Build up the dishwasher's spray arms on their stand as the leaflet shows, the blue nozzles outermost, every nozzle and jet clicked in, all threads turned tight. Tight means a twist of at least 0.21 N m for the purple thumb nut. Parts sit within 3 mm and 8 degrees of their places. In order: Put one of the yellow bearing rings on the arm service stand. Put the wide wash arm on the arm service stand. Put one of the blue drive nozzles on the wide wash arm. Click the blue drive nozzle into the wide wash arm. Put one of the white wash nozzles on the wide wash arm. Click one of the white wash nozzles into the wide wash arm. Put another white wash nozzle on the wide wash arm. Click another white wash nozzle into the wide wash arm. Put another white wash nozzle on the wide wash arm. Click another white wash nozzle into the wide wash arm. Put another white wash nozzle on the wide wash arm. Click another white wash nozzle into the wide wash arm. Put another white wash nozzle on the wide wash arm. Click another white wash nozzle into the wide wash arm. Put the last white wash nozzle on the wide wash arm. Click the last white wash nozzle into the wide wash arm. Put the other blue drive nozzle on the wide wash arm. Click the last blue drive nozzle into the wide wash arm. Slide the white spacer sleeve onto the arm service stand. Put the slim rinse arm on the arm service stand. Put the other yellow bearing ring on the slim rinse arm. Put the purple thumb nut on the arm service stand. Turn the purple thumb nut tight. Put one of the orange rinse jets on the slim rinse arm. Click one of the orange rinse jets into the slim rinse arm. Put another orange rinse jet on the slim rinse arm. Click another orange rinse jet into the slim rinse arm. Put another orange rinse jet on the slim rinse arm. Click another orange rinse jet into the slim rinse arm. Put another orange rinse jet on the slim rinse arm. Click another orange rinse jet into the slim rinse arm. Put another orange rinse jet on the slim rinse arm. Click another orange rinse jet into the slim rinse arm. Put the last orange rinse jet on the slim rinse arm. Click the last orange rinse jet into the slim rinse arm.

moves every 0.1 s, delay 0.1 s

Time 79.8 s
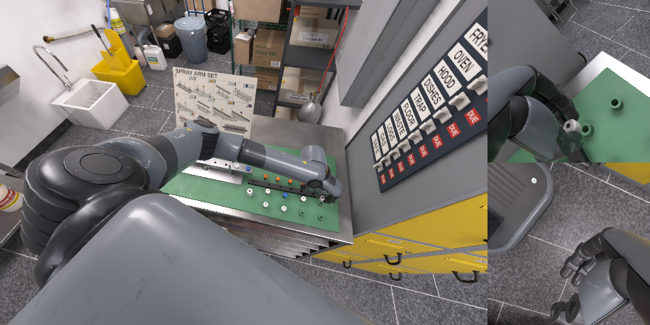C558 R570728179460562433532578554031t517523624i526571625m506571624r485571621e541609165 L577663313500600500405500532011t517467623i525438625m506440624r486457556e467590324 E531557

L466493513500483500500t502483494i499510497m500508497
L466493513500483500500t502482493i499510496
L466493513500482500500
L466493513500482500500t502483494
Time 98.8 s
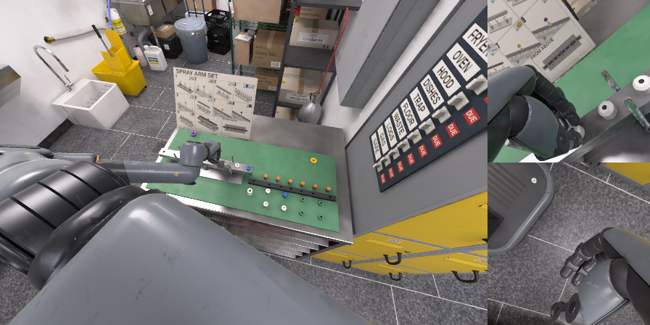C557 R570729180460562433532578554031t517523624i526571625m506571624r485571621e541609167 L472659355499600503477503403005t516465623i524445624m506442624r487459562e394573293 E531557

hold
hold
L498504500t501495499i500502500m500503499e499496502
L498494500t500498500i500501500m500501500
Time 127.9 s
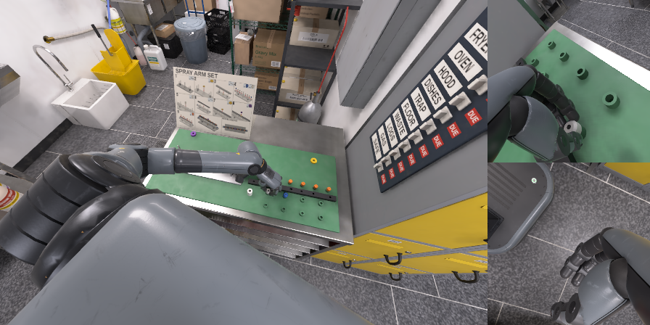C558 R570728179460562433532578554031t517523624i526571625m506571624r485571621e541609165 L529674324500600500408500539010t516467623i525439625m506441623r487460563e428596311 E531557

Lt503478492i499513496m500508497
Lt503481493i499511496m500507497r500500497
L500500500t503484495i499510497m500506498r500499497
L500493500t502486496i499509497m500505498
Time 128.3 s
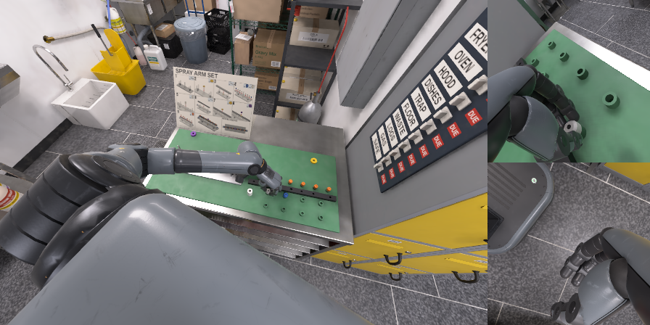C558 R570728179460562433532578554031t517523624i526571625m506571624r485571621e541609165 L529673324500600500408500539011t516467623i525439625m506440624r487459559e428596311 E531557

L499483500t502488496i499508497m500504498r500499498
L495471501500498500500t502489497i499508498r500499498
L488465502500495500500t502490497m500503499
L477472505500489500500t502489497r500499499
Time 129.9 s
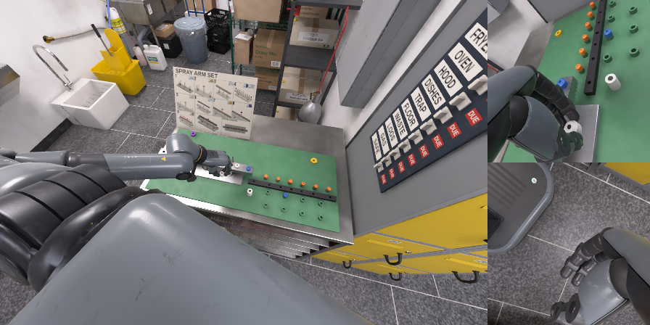C558 R570728179460562433532578554031t517523624i526571625m506571624r485571621e541609165 L476652335500600500410500456011t517467623i525439625m506440624r486457556e388565281 E531557

L461495512500481500500t502484495i499511496e492497466
L461495514500481500500t502486495i499510496e494499467
L460495516500481501500t502488496i499509497m500504498
L461495518500481501500t502489497
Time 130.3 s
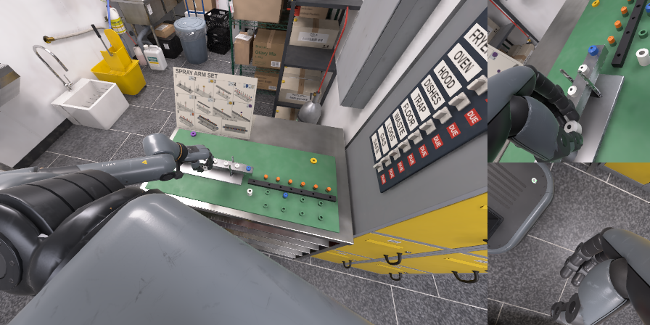C558 R570729179460562433532578554031t517523624i526571625m506571624r485571621e541609165 L459650341501600500427500432011t517468623i525439625m506440624r486457556e385563267 E531557

L462494520500481501500
L462494522501481501500t502487496
L463494524501481501500
L464495526500481501500
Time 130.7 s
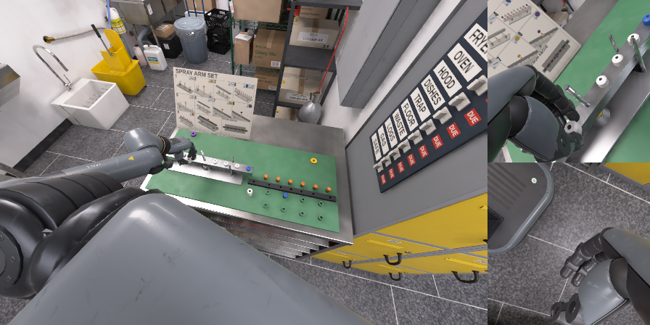C558 R570729179460562433532578554031t517523624i526571625m506571624r485571621e541609166 L443647350500600500449500414011t517468623i525439625m506440624r486457556e385566259 E531557

L465494528500481500500
L465494528500481500500
L467497526500482501500
L474509520501486501500
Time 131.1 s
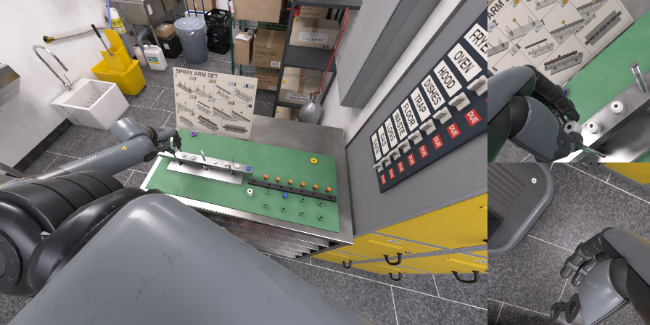C558 R570729179460562433532578554031t517523624i526571625m506571624r485571621e541609165 L428645362501600499475499403011t517468623i525439625m506440624r486457556e387571260 E531557

L482520514501491501500
L490524508501495501500
L496520503
L499512500500499500500
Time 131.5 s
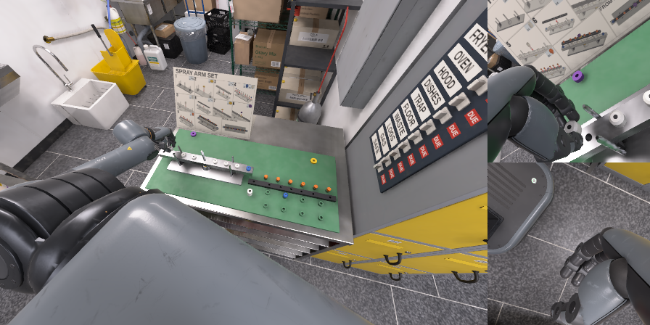C558 R570728179460562433532578554031t517523624i526571625m506571624r485571621e541609165 L422654366500600500484500401011t517468623i525439625m506440624r486457556e390579261 E531557

L500504500500500500500
L501500500
hold
hold
hold
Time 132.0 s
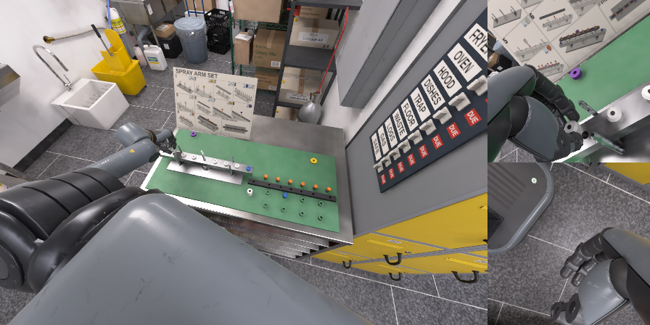C558 R570729179460562433532578554031t517523624i526571625m506571624r485571621e541609165 L422655366500600500484500401011t517468623i525439625m506440624r486457556e390580261 E531557

L501504498503500497500
L501508496505500495500
L500508498503500496500
L499507502
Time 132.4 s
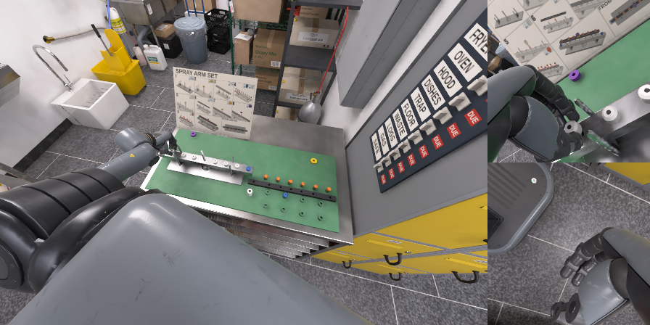C558 R570729179460562433532578554031t517523624i526571625m506571624r485571621e541609166 L423657365505600504484505401011t517468623i525439625m506440624r486457556e391582258 E531557

L499509502
L500510501
L500508500
hold
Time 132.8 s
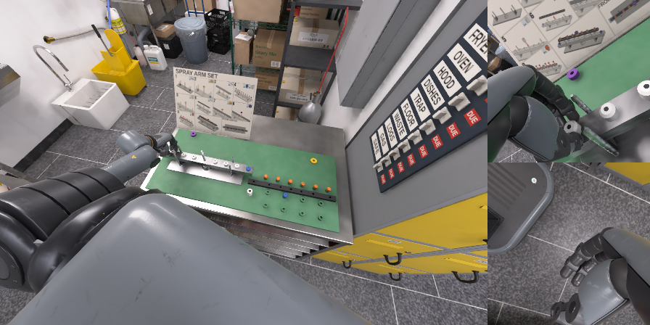C557 R570729179460562433532578554031t517523624i526571625m506571624r485571621e541609166 L423660366505600505484506401011t517468623i525439625m506441623r486457556e392583260 E531557

Lt502485495i499510496m500505498
hold
L500504500t502488497i499508498m500504499
L500502500t501496499i500502500m500501500
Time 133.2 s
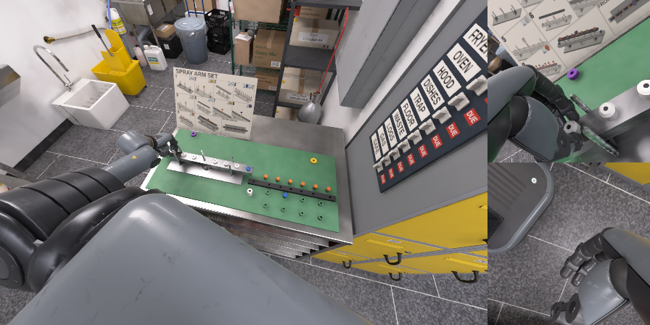C558 R570729179460562433532578554031t517523624i526571625m506571624r485571621e541609166 L423660366505600505484506401011t517468623i525440625m506441623r486457556e392583259 E531557

L499499500t500501500i500499500m500499500
L499495499t500501500i500499500m500498500
L500491499t500502500i500498500m500498500
Lt500502500i500498500m500498500
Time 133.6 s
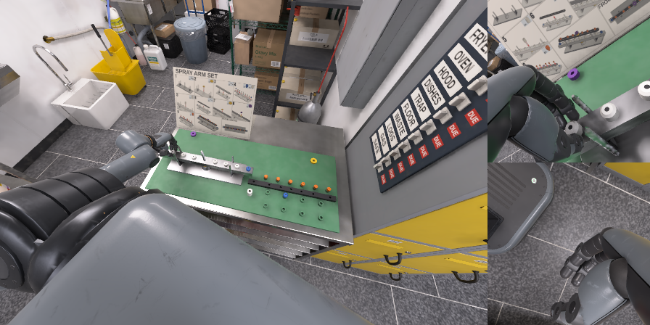C558 R570728179460562433532578554031t517523624i526571625m506571624r485571621e541609165 L423658365505600504484505401015t517470623i525437625m506439623r486457556e391582258 E531557

Lt500502500i500497500m500498500
L500499500i500497499m500497500r500501505
Li500498500m500497501r500503506
Lt500501500r500502507
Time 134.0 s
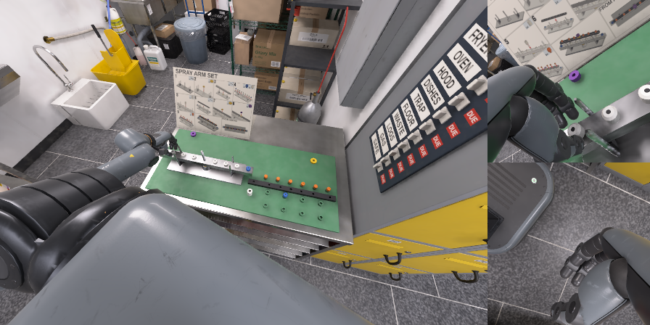C558 R570729179460562433532578554031t517523624i526571625m506571624r485571621e541609165 L423657366505600504484505401020t516472623i525434625m506436624r487459560e391581259 E531557

Lm500498501r500501505
Lt500496501i499506500m500504501r500500505
Lm500505500r500500503
Li499507499m500506499
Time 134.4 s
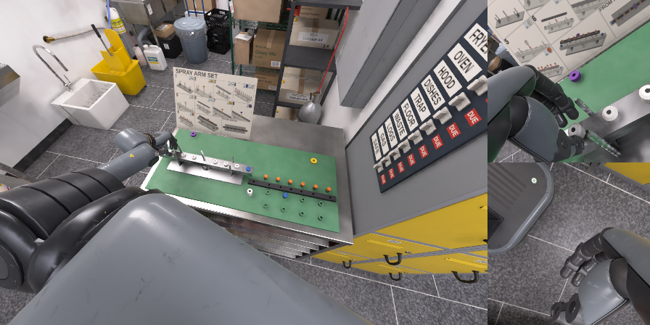C558 R570729179460562433532578554031t517523624i526571625m506571624r485571621e541609166 L423657366505600504484505401015t516469624i525438625m506437625r487460566e391581259 E531557

Lt500494500i500505500m500506500
Lt501496498i500503499m500502499
Lt502486496i499507498m500506498r500500498
Lt502486495i499507497m500506497r500500497
